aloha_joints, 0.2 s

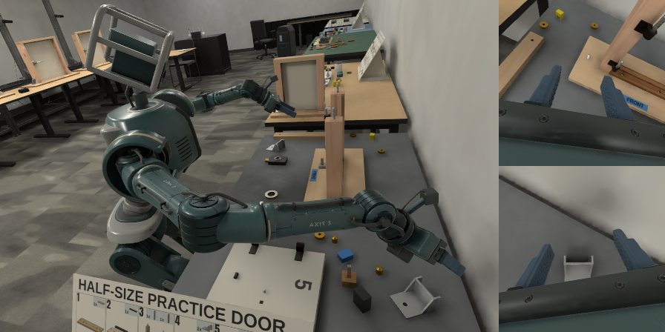R joints 92 57 -101 64 91 -39 -15, 675 -462 867, 68 2 -73, 30 -92 25, 83. L joints 48 72 -38 125 49 -64 45, 524 305 956, 81 -8 -57, -9 -100 1, 56. Torso joints 282. Base. Camera 335 -889 1378, -2 88 -48, 99 -6 -14
[0.838, 1.249, -0.671, 2.173, 0.864, -1.117, 0.788, 0.51, 1.607, 0.994, -1.765, 1.109, 1.583, -0.689, -0.257, 0.76, 0.282, 0.000, 0.000, 0.000]

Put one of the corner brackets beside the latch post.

[0.837, 1.249, -0.670, 2.174, 0.863, -1.117, 0.788, 0.51, 1.572, 0.989, -1.761, 1.050, 1.718, -0.825, -0.220, 0.76, 0.282, 0.000, 0.000, 0.000]
